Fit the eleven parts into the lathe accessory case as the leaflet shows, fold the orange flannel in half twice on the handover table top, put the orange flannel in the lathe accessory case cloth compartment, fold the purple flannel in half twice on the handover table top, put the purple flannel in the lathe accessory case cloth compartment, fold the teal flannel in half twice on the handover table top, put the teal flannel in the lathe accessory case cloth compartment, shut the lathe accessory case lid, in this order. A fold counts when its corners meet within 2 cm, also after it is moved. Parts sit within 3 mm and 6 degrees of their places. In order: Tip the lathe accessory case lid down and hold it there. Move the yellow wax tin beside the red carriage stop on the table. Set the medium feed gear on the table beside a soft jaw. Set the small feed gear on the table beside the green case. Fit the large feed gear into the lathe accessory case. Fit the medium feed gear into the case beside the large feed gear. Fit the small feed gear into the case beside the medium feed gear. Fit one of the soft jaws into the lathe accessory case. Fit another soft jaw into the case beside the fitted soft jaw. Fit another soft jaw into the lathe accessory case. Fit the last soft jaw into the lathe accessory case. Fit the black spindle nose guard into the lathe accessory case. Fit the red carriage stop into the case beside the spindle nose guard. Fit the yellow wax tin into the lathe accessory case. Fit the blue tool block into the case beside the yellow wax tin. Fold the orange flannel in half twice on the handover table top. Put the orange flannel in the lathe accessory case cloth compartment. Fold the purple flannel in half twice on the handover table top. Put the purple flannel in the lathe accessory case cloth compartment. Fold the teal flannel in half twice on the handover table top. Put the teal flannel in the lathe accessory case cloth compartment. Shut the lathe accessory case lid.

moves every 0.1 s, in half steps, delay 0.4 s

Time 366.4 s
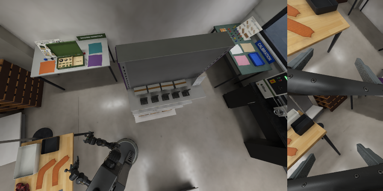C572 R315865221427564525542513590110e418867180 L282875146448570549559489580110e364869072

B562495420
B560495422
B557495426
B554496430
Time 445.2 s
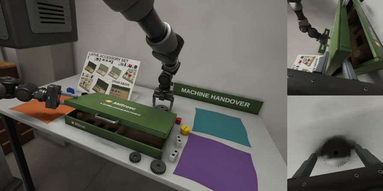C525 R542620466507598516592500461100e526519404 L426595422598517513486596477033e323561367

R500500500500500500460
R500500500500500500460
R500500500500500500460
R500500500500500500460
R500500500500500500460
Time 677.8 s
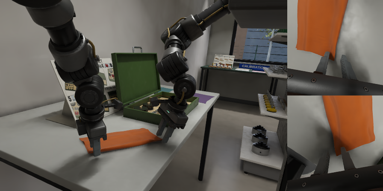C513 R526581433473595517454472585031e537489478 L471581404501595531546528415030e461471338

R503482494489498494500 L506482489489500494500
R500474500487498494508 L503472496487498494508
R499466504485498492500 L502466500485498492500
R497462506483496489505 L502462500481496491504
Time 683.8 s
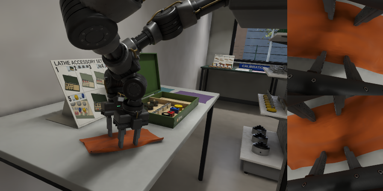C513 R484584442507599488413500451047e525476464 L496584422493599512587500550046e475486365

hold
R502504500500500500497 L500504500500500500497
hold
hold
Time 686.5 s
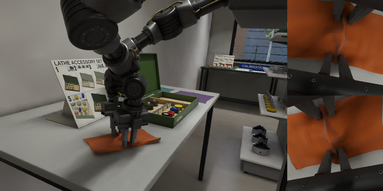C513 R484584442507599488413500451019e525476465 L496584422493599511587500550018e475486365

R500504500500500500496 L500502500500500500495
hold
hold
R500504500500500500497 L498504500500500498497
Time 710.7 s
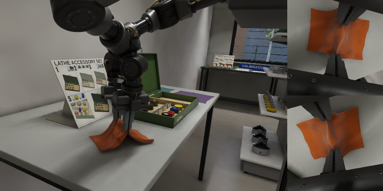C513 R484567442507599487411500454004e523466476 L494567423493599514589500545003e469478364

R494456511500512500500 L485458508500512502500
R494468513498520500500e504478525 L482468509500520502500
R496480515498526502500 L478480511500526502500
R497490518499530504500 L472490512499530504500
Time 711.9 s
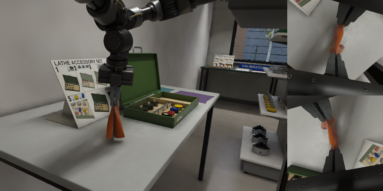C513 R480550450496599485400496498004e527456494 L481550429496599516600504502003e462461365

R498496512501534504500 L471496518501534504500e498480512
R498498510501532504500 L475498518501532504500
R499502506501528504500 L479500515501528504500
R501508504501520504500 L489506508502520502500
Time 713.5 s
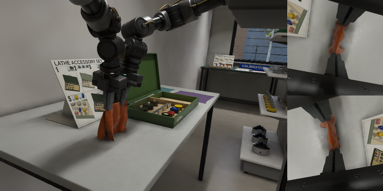C513 R485555452480598492412486545004e535465502 L476555433494598520588515455003e462460366

R528524486503500507500 L527524486503500505500
R527526486503500507500 L526528488503500507500
R527528486503500507500 L527530486503500507500e510522502
R526528488503500507500 L527528486503502507500
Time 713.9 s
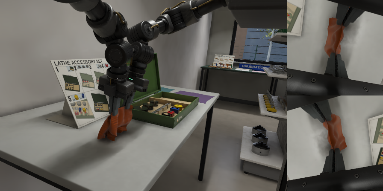C513 R491559449478597494412483544004e537468502 L482559429491597522588518456003e463464365

R528530486503500507500 L527528486503502507500
R528530486503500507500 L528528486503500507500
R527528486503500507500 L528528486503500507500
R527528486503500507500 L528530486503500507500
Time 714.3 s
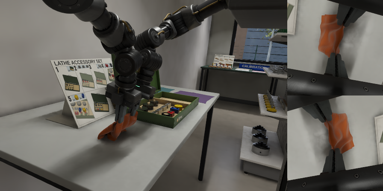C513 R497565446473596496413478544004e539473502 L487565427487596524587522456003e465469364

R528528486503500507500 L527530486503500507500
R528528486503502507500e511522492 L527530486503500507500
R527528486503502507500 L528528486503500507500
R525528486503500507500 L526526488503500507500
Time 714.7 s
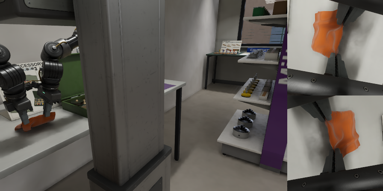C516 R385576446469595503422473557004e434484496 L372576428488595529577527443003e336479373

R522526484504500504500 L522524484504500504500
R518520488502500504500 L516520488
R512512492 L512514490502500502500
R510510494 L508510494
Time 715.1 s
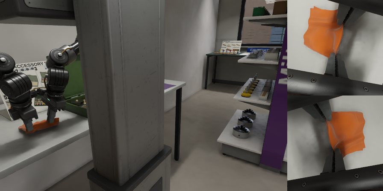C516 R390582442466594506424468557004e436489494 L377582425484594531576532444003e340485371

R506508494 L508508494
R504504498
hold
R500500500
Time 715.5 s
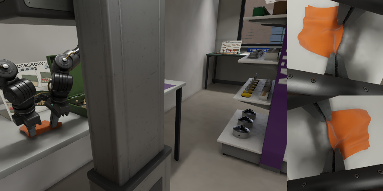C516 R393586440464593507424466556004e438493492 L380586422482593533576534445003e342490370

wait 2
R504498498500500498510 L504498498498500498510
R508498494500500498523 L506498494498500498523e500496506
R510496492498500498500 L510496492498500498500
R510496494498500498534 L510496492498502498520
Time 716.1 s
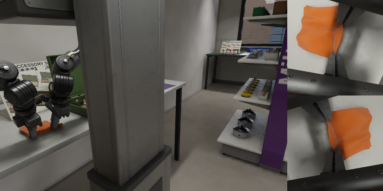C516 R394586439464593507424466556004e439494492 L381586422482593533576534445003e342491370

R510494494498500496500 L510494494498502496500
R508492494498500496500 L508492496498500496500
R506486494496500494500 L506486496496500494500
R504482496494500492500 L504482496494500492500
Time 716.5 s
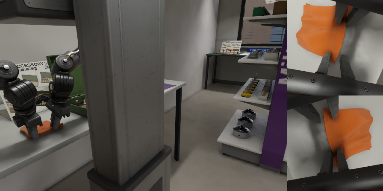C516 R395586438465593507424467556020e439494492 L382586421483593532576533444026e342490370

R502476498494500492500 L504476498492500492500
R502474498492500490500 L504474498492500490500
R504474498492500490500 L504472498492500490500
R504474498494500490503 L502474496494500490503
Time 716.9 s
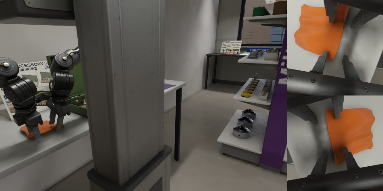C516 R396585437467594505423470557040e439494492 L384585420485594531577530443040e342490370

R504476498494500490500 L502476498494500492500
R502478498494500492500 L502478498494500492500
R502484498496500494500 L502484500494500494500
R500490500498500496500 L502492500
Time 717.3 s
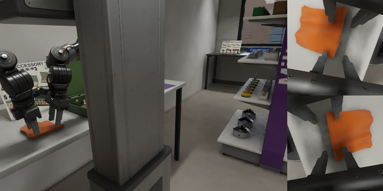C516 R397579437474596500421479558040e438491493 L385579419492596525578521442040e340486371

hold
R500500500
hold
hold
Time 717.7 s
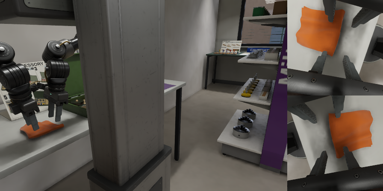C516 R398575437479598496420485559043e436488494 L385575419498598521579515441043e338483372

hold
R498512502498500498500 L498512502498500496500
R496526502496500494500e502504498 L496524504496500494500
R494532504496500494500e502506496 L494532504496500494500
R494532504494500494500 L494532504496500494500
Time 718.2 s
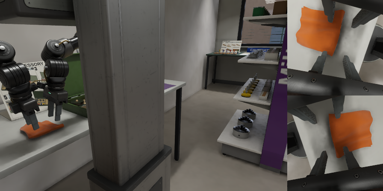C516 R398574437480598496420486559043e436488494 L385574419498598521580514441043e338483372

R496532504494500494500 L494532502496500494500
R496528504496500494500 L496528504496500494500
R498524502 L498524502498500496500
R498520502 L500520500
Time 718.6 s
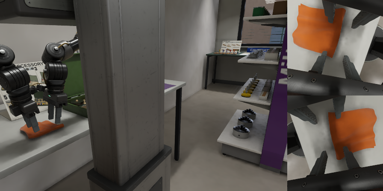C516 R397578437483598494420490559043e436489494 L385578420501598519580511441043e339484371

R500516500 L498516498
R500514500 L500514500
R502512500 L500510502
R500510500 L502510500
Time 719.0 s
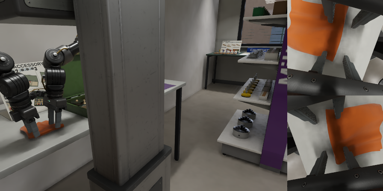C516 R396584438486599491420494559043e437491492 L384584420505599516580506440043e340487370

R500508500 L500508500
R500508500 L500508498
hold
hold
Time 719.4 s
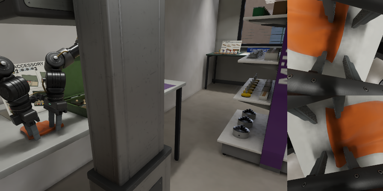C516 R396588438486599491420494559043e437493491 L383587420505599516580506441043e341489370

hold
hold
hold
R498500500498500498495 L498500502498500500495
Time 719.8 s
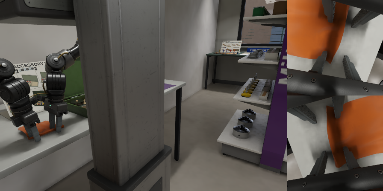C516 R396589438486599491420494559043e438494491 L384589420505599516580506440043e342490369

R496500502498500498490 L496500504498500500490
R496500504500500500500 L496500504
R496502504500500500496 L496500502500500500495
R496502504 L496500502
R496502502500500500495 L496500504500500500496
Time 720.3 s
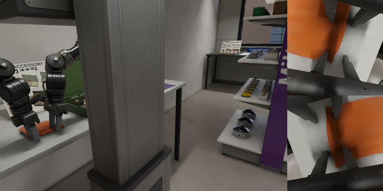C516 R396589438487599490420495559033e438493491 L383589420505599516580506441033e342490370

R496502502 L496500504
R496502502500500500494 L494500504500500500495e496494504
R494502504 L494502504e496494504
R494502504500500500495 L496502504500500500496
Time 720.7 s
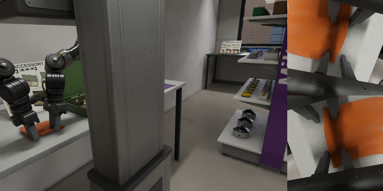C516 R395589439487599490420495559029e437493491 L383589421505599515580505441028e342489370

R494502504 L496500504
R496502504500500500496 L496500502500500498494
R496502504 L494500504
R496502504500500500496 L494500504500500500497
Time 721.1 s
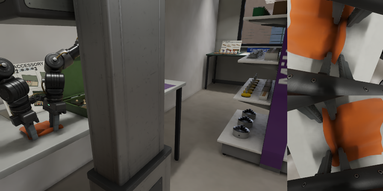C516 R394589439487599490420495559019e437493491 L382589421505599516580506440019e341489371

R494502504 L494500504
L496502502500500500503
R496502502
hold
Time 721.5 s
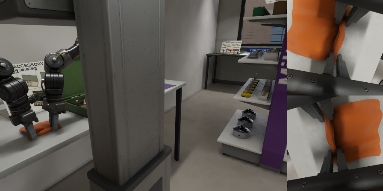C516 R393589440487599490420495559011e437493491 L381589422506599516580505441008e341488371

hold
L500500500500500500495
hold
hold
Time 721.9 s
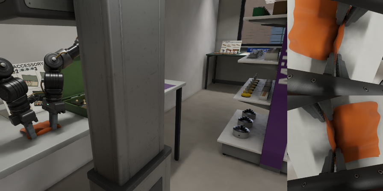C516 R393589440487599490420495559007e437493491 L380589423505599516580505440006e341488371

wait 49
R498492502 L498490502
R496480502 L496480502
R494472504 L494472504
R494468504 L494468504
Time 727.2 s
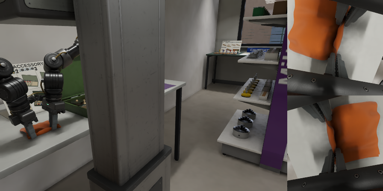C516 R393589440487599490420495559007e437493491 L380589423505599516580505440004e341488371

R494462508e488472512 L492462508
R492456510 L490456510
R490452512 L490452512
R488450512 L488448512
